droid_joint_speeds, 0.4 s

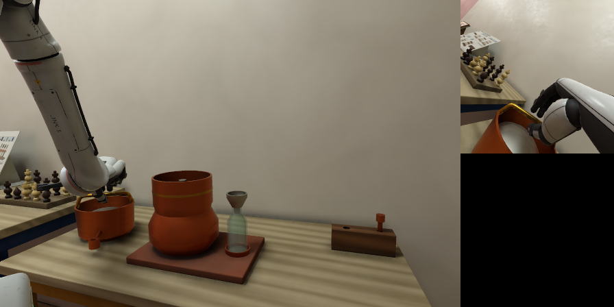R joints -53 26 127 -1 -60 24, 396 582 141, 26 59 -76, 31 70 65, 24, tips 21 44 177, 33 91 178, 9 89 178, -14 57 93, -30 55 85. Torso joints 413. Camera 204 -403 371, 58 80 -12, 81 -59 -2

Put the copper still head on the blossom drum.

[0.00, 0.00, 0.00, 0.00, 0.00, 0.00, 0.92, 0.000, 0.003, -0.001, 0.000, -0.017, -0.001, 0.000, -0.015, 0.000, 0.000, 0.000, 0.000, 0.000, 0.000, 0.000, 0.000]
